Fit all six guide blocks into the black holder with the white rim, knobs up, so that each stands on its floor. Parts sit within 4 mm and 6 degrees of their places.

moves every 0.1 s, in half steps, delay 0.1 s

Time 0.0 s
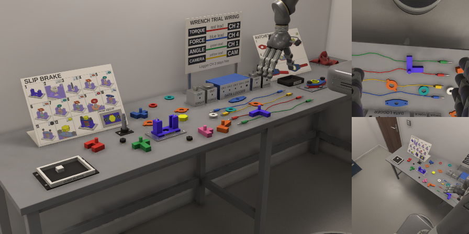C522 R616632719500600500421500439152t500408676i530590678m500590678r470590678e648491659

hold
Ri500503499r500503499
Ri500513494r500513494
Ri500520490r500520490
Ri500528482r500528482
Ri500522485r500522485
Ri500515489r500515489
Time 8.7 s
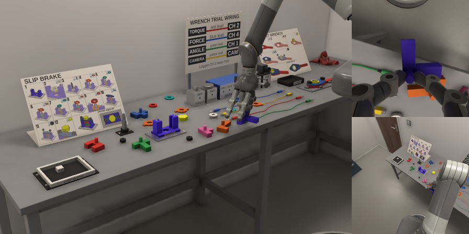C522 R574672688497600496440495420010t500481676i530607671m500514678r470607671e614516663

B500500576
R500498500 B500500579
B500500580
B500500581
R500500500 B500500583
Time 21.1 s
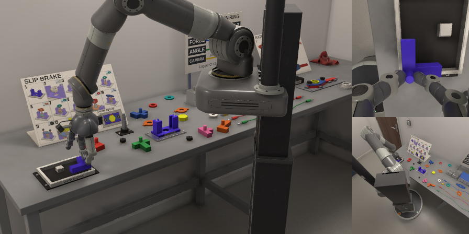C522 R416677591494600503447494585010t500481676i530607671m500514678r470607671e468529554

R500508500
R500508502
R500508500
R500510500
R500510500
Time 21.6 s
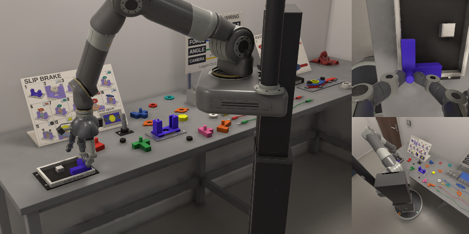C522 R416679591494600502447495584010t500481676i530607671m500514678r470607671e466530556

R502508500
R502508500
R500506500
hold
R500500500
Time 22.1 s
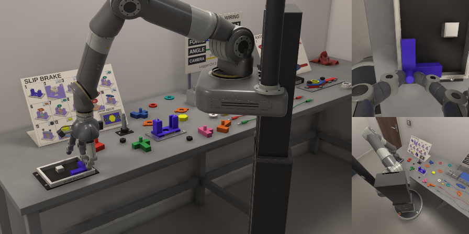C522 R416682591494600502447495585010t500481675i530607671m500514678r470607671e465532556

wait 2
Rt500503499m500496499
R500498500t500500501m500499500
Rt500498500m500501500
Rt500497500m500503500
Rt500496499m500504499
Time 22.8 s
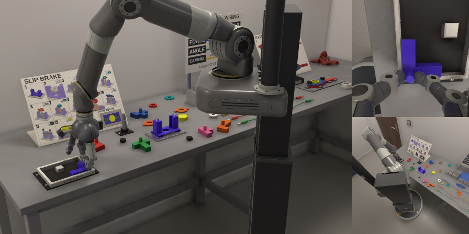C522 R416682591494600502447495584013t500479676i530607671m500516678r470607671e465532556

R500496500t500492500i500505497m500510500r500505497
R500480500t500492500i500507495m500510500r500507495
R502462504t500494500i500507495m500508500r500507495
R513444515500492500500i500508493r500508493
R526436531500482500500i500508493r500508493
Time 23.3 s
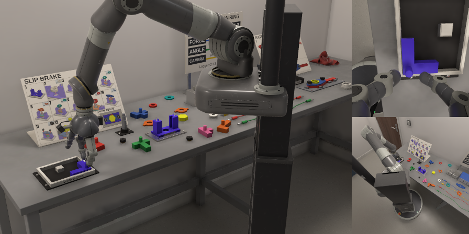C522 R416676592494600502446495584032t500471676i530613666m500526678r470613666e467529556

R536442548502474498500i500509493r500509493e524442535
R543454556502466498500i500508493r500508493e518448545
R545466558500464498500
R547472560500466498500
R547478560500466498500
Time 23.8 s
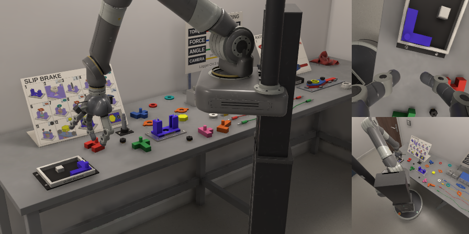C522 R427663606494600501424494565033t500470676i530623658m500527678r470623658e473513568

R545484560502464498500
R545490558502464498500i500501500r500501500
R547494558502466498500
R547498560502466498500
R547504560500466498500
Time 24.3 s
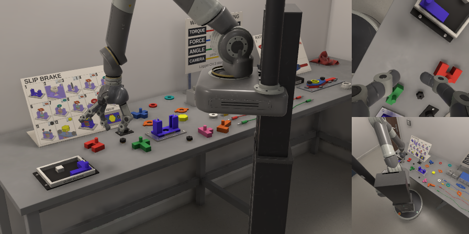C522 R440659622494600501407494536033t500470676i530625656m500527678r470625656e477504586

R547512560500466498500
R545518560502466500500e506500572
R547526558502466500500
R547534556500466500500
R541542552500470500500
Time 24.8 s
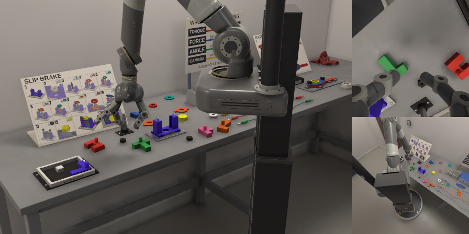C522 R453664638495600500400495503033t500470676i530625657m500527678r470625657e479503607

R534544544500476500500
R523536529502482500500
R515526517502488500500
R506512510
R502504504
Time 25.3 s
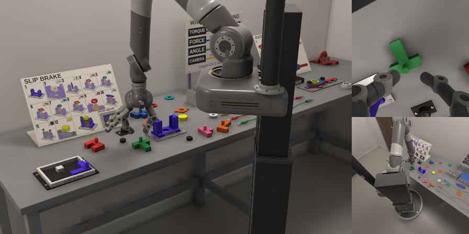C522 R460674647495600500401495484033t500470676i530625657m500527678r470625657e480509627

hold
hold
R504514500t500504500m500496500
R506530502m500495500
R506536504t500504500
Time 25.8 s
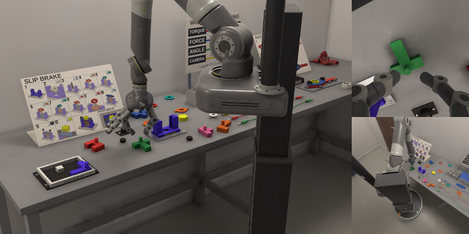C522 R460676647495600500401495484031t500472676i530625657m500526678r470625657e480510629

R506532502t500504500m500495500
R504524502t500504500m500495500
R500516500t500504500m500495500
Rt500504500m500495500
R500502500t500504500m500495500
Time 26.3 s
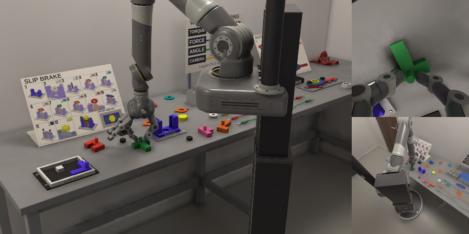C522 R461683647495600500401495485019t500477675i530625657m500519678r470625657e478517636

Rt500504500m500495500
Rt500504501m500500499
Rt500504501
R500500500t500504500m500500499
R498492500t500501499m500495499
R498482500t500502498i500497503m500490497r500497503
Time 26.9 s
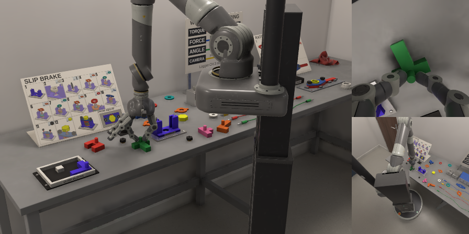C522 R461683647495600500401495485012t500482676i530625657m500518678r470625657e478516636

R500462500t500503498i500492507m500488496r500492507
R502452500t500505498m500490497
R502466500i500491507m500492498r500491507
Ri500491507r500491507
Ri500492506r500492506
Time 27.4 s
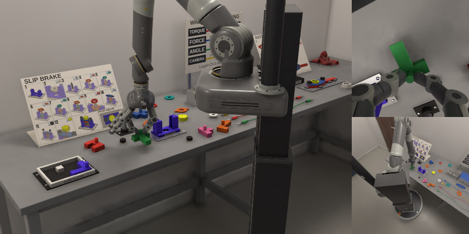C522 R461674647495600500401495485010t500481676i530615665m500515678r470615665e481509630

Ri500493505r500493505
R498496498i500496502r500496502
R492486492500506500500
R481476485498514500500t500506498i500499501r500499501
R473466475498520500500i500494503r500494503
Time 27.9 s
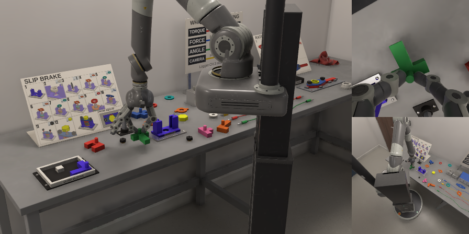C522 R460672646495600499401495488010t500481676i530607670m500515678r470607670e481508628

R466460470500526500500e486480413
R460462464500530498500i500497502r500497502e483486405
R456468462498534498500i500496502r500496502e486492415
R456474464498534500500
R456478462500534500500i500499500r500499500
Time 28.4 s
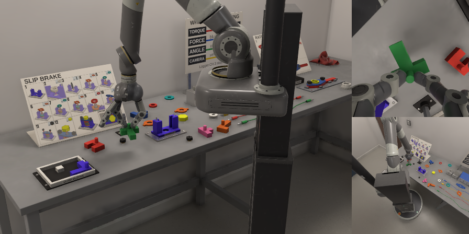C522 R449663637495600499401495516010t500481676i530601674m500515678r470601674e478504607

R456482462500534500500i500499500r500499500
R456486460498532500500i500498501r500498501
R456490462498532500500
R456492464498532500500i500496501r500496501
R456494462498534500500
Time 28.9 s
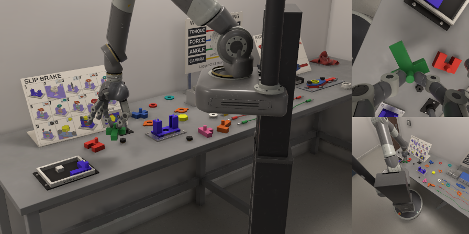C522 R437658627495600500412496546010t500481676i530598675m500515678r470598675e476505589

R456498462500534500500
R456500462500532502500
R456502462498532502500
R456504462498534502500
R456508462498534502500e487534447
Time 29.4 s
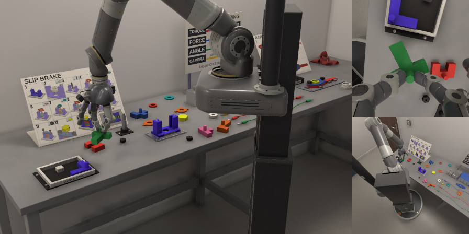C522 R425658616495600500431496572010t500481676i530595676m500515678r470595676e473510575

R456510462498532502500e489536448
R456510460498532502500e490534454
R456512462500534502500e490536458
R456516462500534502500
R456520462498532502500
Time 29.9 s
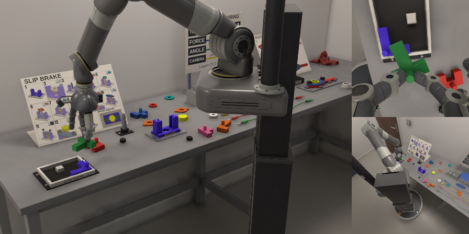C522 R413661606494600501458496591010t500481676i530595676m500515678r470595676e470520562

R456524464498532502500
R464532470500528502500
R475536475500520502500
R485536487500512502500
R496534498
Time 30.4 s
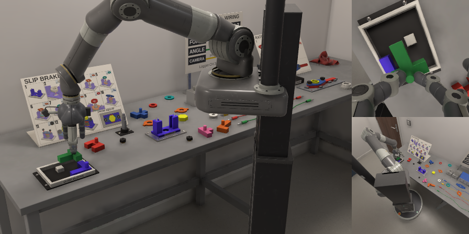C522 R403670597494600502482497598010t500481676i530595676m500515678r470595676e466533553

R500526502
R500518500
hold
R500502500
hold
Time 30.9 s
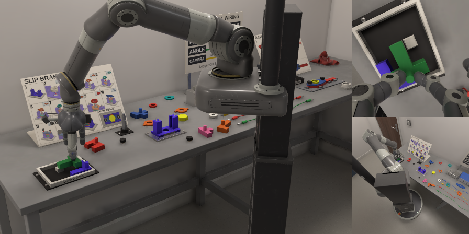C522 R403675597493600502483496598010t500481676i530595676m500515678r470595676e464537553

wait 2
R502502500
R502506502
R500508502
R500510500
R500510500
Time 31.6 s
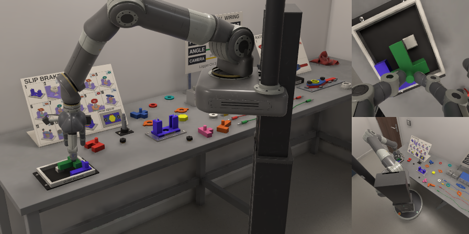C522 R403677598493600502483496598010t500481676i530595676m500515678r470595676e464538554

R502510500
R500510500
R500510500
R500510500
R500510500
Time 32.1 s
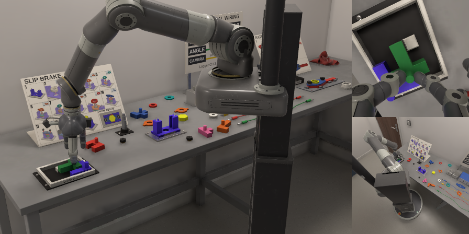C522 R403680598493600502483497598010t500481676i530595676m500515678r470595676e463540554

R500510500
R500508502
R502504502
R502502500
hold
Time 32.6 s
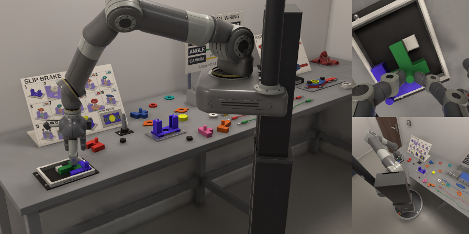C522 R403681598493600502483496598010t500481676i530595676m500515678r470595676e462541554

hold
Rt500503499m500496499
R500500500t500499500m500499500
Rt500498500m500501500
Rt500497500m500503500
Rt500496500m500504500
R500496500t500492500i500508496m500510500r500508496
R500480500t500488500i500516492m500510500r500516492e508490494
R502460502t500492500i500522488r500522488e514476493
R513440513t500496500i500519488r500519488e520456499
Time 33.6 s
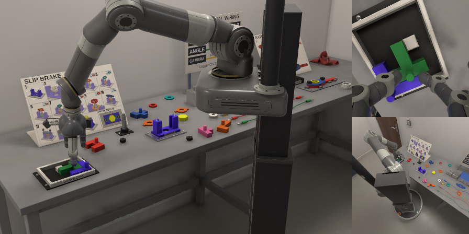C522 R403680598493600502483497598027t500474676i530602673m500524678r470602673e463540554

R525430527500502500500i500513490r500513490e524442507
R544434546t500501500e525440517
R559444559500504498500i500505496r500505496
R569456567i500505496r500505496
R573464568500504498500i500505496r500505496
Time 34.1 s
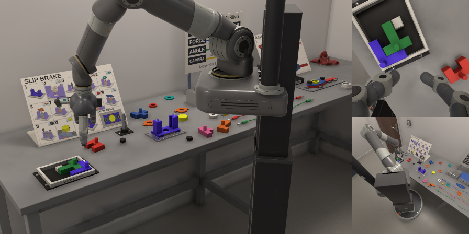C522 R412663607493600503485496599034t500470676i530620661m500528678r470620662e469525557

R576470570500504496500
R577474568500504496500
R579480566502504498500i500501499r500501499
R583482566502504498500
R585486564500504496500e510472544
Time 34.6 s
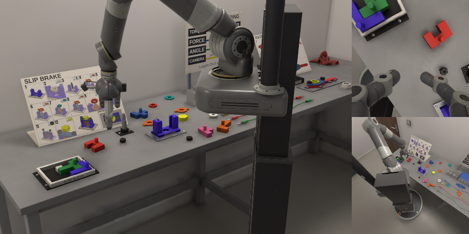C522 R436654627494600503488496599034t500470676i530624657m500528678r470624657e474512569

R585490562500504496500e508476544
R587494562502504498500e510478550
R589496560502504498500
R591498558500504498500
R591502556500504498500
